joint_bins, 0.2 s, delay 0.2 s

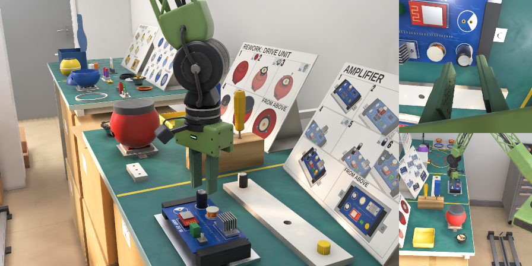R joints 0 49 111 0 21 124, 813 -3 985, 0 0 -100, -83 56 0, 31. Torso joints 839. Base. Camera 967 -709 1333, -21 93 -31, 98 22 -1

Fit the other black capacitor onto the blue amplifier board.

120 129 121 128 134 92 82 128 128 128 128
